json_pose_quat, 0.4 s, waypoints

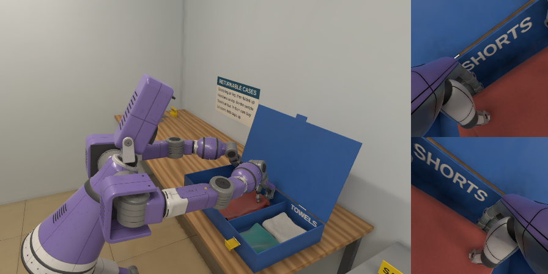R 744 -69 38, -12 0 -99, 99 -1 -12, 25, tips 15 26 124, 24 66 125, 6 66 125, -10 40 66. L 743 105 39, -12 0 -99, -99 0 12, 22, tips 15 -28 125, 23 -65 126, 6 -65 125, -10 -40 66. Base. Camera -75 -859 789, 47 80 -37, 87 -49 6
{"right": {"position": [0.744, -0.069, 0.038], "rotation": [0.044, -0.708, -0.704, 0.044], "gripper": 0.025, "thumb": [0.015, 0.026, 0.124], "index": [0.024, 0.066, 0.125], "middle": [0.006, 0.066, 0.125], "ring": [-0.010, 0.040, 0.066]}, "left": {"position": [0.743, 0.105, 0.039], "rotation": [0.043, 0.707, -0.705, -0.042], "gripper": 0.022, "thumb": [0.015, -0.028, 0.125], "index": [0.023, -0.065, 0.126], "middle": [0.006, -0.065, 0.125], "ring": [-0.010, -0.040, 0.066]}, "base": [0.000, 0.000, 0.000]}

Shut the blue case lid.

{"right": {"position": [0.745, -0.069, 0.039], "rotation": [0.039, -0.709, -0.703, 0.042], "gripper": 0.029, "thumb": [0.015, 0.025, 0.124], "index": [0.024, 0.069, 0.125], "middle": [0.006, 0.069, 0.125], "ring": [-0.010, 0.041, 0.065]}, "left": {"position": [0.743, 0.106, 0.038], "gripper": 0.028, "thumb": [0.015, -0.024, 0.125], "index": [0.024, -0.069, 0.126], "middle": [0.006, -0.069, 0.125], "ring": [-0.010, -0.041, 0.065]}}
